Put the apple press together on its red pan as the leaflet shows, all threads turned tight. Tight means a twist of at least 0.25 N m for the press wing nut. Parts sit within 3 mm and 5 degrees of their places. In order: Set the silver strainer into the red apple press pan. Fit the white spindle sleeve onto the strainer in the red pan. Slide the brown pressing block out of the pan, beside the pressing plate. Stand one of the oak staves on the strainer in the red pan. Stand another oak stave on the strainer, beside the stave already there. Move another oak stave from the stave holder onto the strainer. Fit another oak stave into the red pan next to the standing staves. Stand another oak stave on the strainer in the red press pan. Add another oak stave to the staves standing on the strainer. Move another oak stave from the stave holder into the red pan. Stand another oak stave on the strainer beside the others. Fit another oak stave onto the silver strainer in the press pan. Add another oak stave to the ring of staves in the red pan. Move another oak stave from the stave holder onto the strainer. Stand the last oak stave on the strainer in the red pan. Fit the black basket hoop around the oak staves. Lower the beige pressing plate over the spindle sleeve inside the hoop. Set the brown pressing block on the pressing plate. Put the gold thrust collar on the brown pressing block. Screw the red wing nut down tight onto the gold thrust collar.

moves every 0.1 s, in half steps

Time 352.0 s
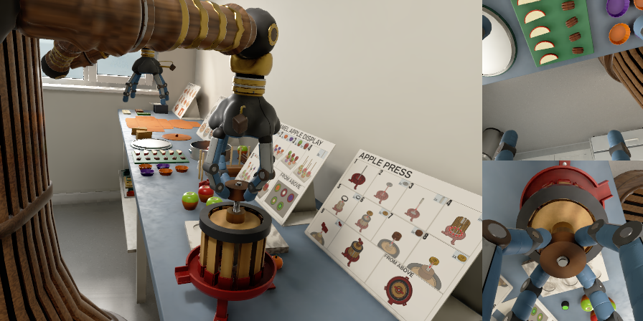C516 R504556407500600500437500577048t500468678i533500678m500536678r466500678e438487326 L398544638500600500578500437195t500610679i610500679m500390679r390500679e304518623

R497542499
R497530499499500498500
R497520499
R497512499
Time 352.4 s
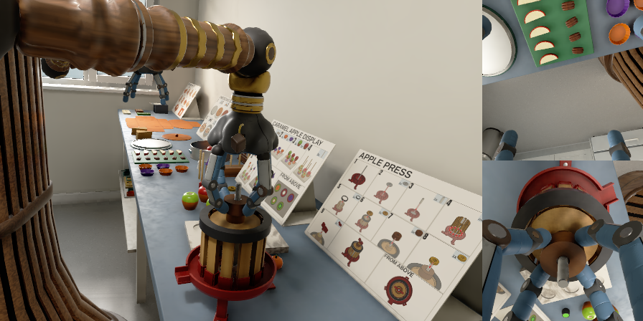C516 R504563407500600500437500577048t500468678i533500678m500536678r466500678e438490326 L398544638500600500578500437195t500610679i610500679m500390679r390500679e304517622

hold
R498502501
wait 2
Rt500508497i487501495m500487495r512499495
R497500499t500503499i495500499m500495499r504500499
R497498499t500499500i501500500m500501500r499500500
Rt500499500i501500500m500501500r499500500
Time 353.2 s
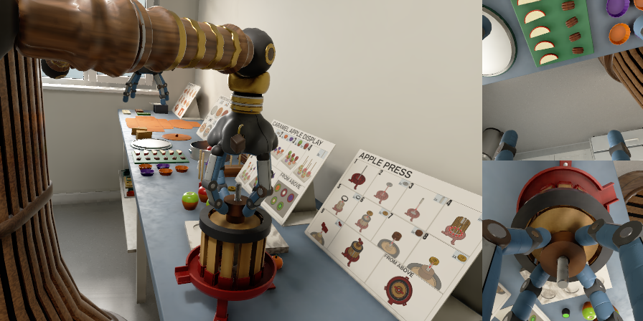C516 R504562407500600500437500577051t500467679i535500679m500537679r464500678e438491326 L398544638500600500578500437195t500610679i610500679m500390679r390500679e304517622

R497498499t500498500i502500500m500502500r498500500
R497494499t500498500i502500500m500502500r498500500
R498480501t500493500i506500500m500506500r494500500
R498460501t500493500i507500500m500506500r494500500
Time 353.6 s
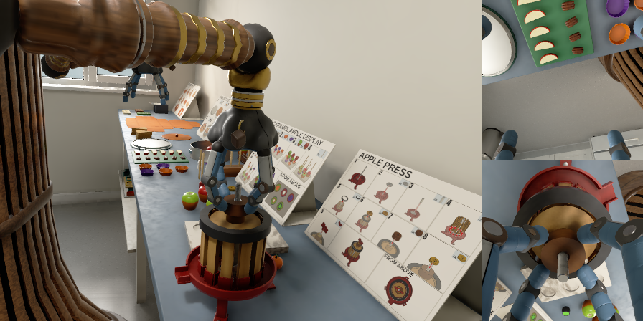C516 R504559407500600500437500577059t500462679i538500679m500540678r461500678e438490326 L398544638500600500578500437195t500610679i610500679m500390679r390500679e304517622

R497432499t500494500m500504500r496500500
R497414499m500501500e509448500
R497440499
hold
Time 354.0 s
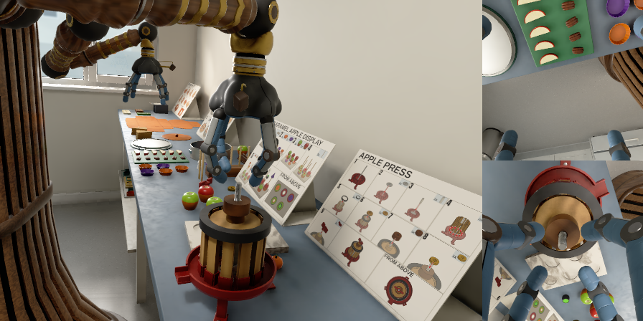C516 R504546407501600500437501577066t500458679i543500679m500543679r458500678e439481326 L398544639500600500578500437195t500610679i610500679m500390679r390500679e304518622

Rr499500500
hold
hold
hold
Rt500504501i499501501m500499501r501500501
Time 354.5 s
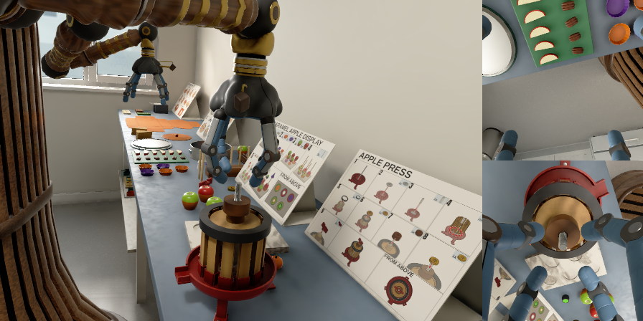C516 R504546407500600500437500577066t500458679i543500679m500543679r457500678e439481326 L398544638500600500578500437195t500610679i610500679m500390679r390500679e304518623

Rt500520501i499502505m500493503r507501503
Rt500544496i493504508m499499510r501502510
Rt500558485i493504509m499491509r509503509
Rt500551480i491504505m499491507r508503507
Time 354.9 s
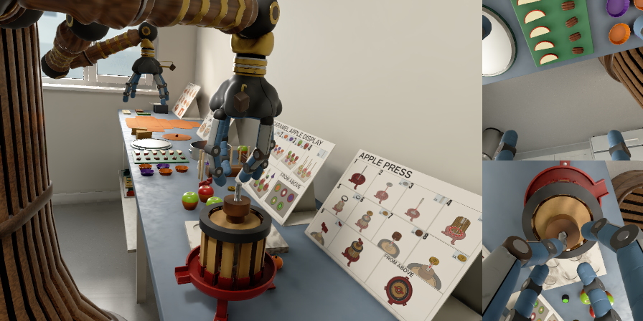C516 R504546407500600500437500577035t500487679i541503686m500542686r458501686e439481326 L398544638500600500578500437195t500610679i610500679m500390679r390500679e304518622

Rt500529485i492502501m500490502
Rt500512492i494501500m500496500
Rt500501499i496500499m500501500r505500498
Rt500495504i486498488m500493491r513499489
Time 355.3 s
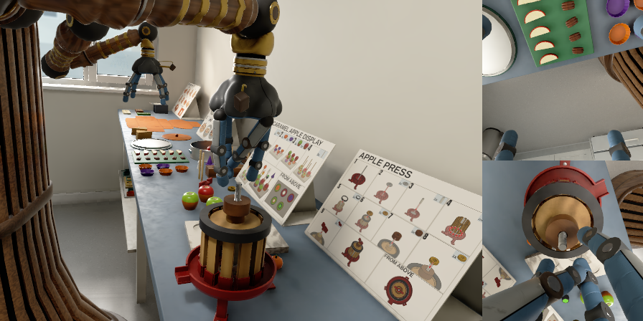C516 R504546407500600500437500577000t500525663i533505689m499535690r468504690e439481326 L398544638500600500578500437195t500610679i610500679m500390679r390500679e304518622

Rt500485511i489496470m501488470r506497471
Rt500479513i500495451m501495450r496497452
Rt500482511i514497455m501506450r488497458
Rt500480513i516498472m501501465
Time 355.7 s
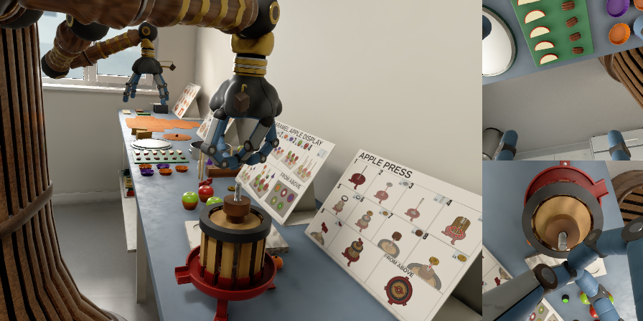C516 R504546407500600500437500577000t500512672i523500643m500530650r474501644e439481326 L398544638500600500578500437195t500610679i610500679m500390679r390500679e304518622

Rt500488507m500505487r493499492
Ri505500498m500504496r495500496
Rm500501495r497500496
R499486503m500500496r498500496
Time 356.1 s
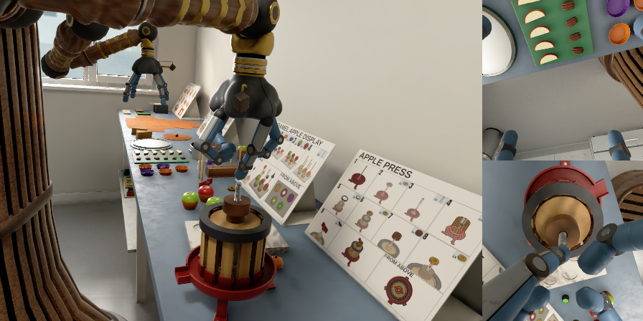C516 R504546407500600500437500577015t500500679i534500632m500534634r466500634e439481326 L398544638500600500578500437195t500610679i610500679m500390679r390500679e304518622

R499466507500498500500
R497464532500492500500
R497480570500486500500
R497502597500482500500e575498546
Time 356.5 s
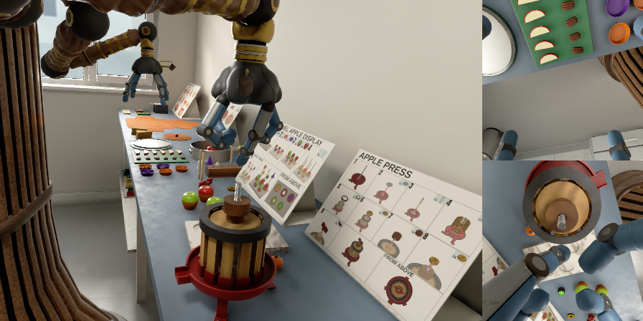C516 R504541415500600500432500574015t500500679i534500632m500534632r466500632e445479329 L398544638500600500578500437195t500610679i610500679m500390679r390500679e304518623

R498522603500480500500e578504554
R497532601500480500500e576514557
R494534600500480500500e577518565
R496532599502480499500e573522570
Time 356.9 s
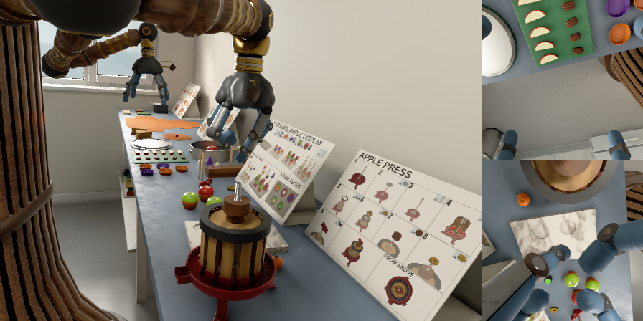C516 R504547437500600499422501562015t500500679i534500632m500534632r466500632e463481343 L398544639500600500578500437195t500610679i610500679m500390679r390500679e304517622

R496532599502480499500e569520571
R496532599502480499500
R494534600502480499500
R497532601502480499500
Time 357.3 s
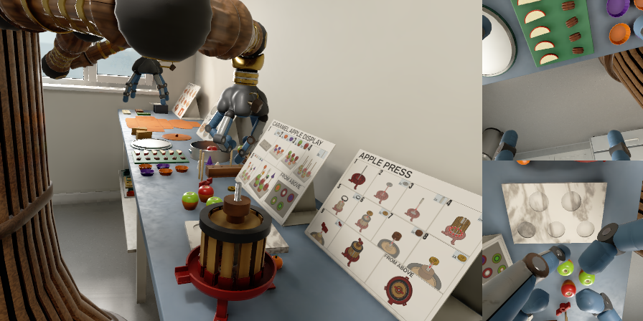C516 R503554460500600499413500550015t500500679i534500632m500534632r466500632e478485360 L398544639500600500578500437195t500610679i610500679m500390679r390500679e304518623

R498534598502480499500e553518590
R496534599502480499500e548516588
R495532597502480499500e543518592
R495532597502480499500e538520590
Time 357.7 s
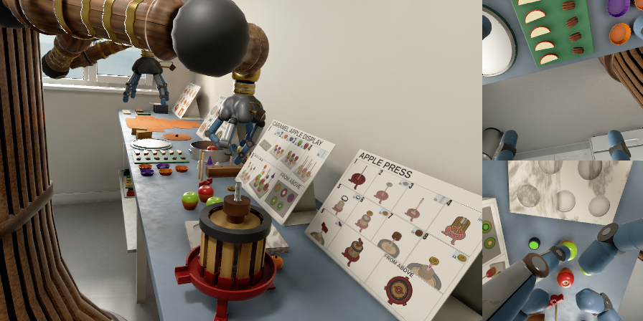C516 R503562483499600499407500536015t500500679i534500632m500534632r466500632e489489380 L398545639500600500578500437195t500610679i610500679m500390679r390500679e304518622

R498532598502480499500e534518595
R498534598502480499500e528520597
R498532598503480496500e522520594
R498532598503480496500e517518598
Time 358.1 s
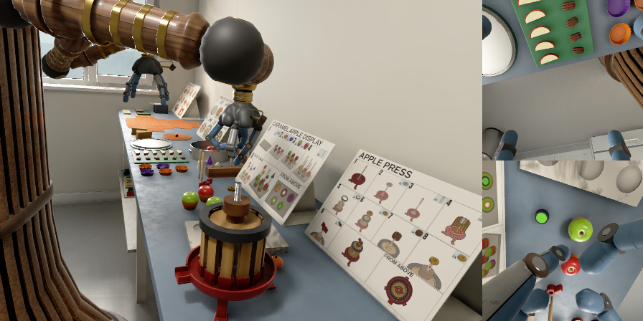C516 R503570505499600499402500521015t500500679i534500632m500534632r466500632e496493402 L398544639500600500578500437195t500610679i610500679m500390679r390500679e304517622

R498532598502480499500e513516598
R496532599502482499500e508518600
R496534599502482499500e502518598
R498532598504480498500e498514603
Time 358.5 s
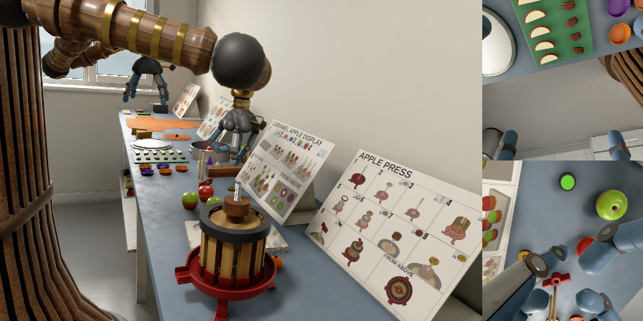C516 R502577528499600499400499506015t500500679i534500632m500534632r466500632e497497425 L398544639500600500578500437195t500610679i610500679m500390679r390500679e304518622

R498532598503480496500e492514601
R497532597503480496500e486516602
R498532598502480499500e481512604
R499528587502482499500
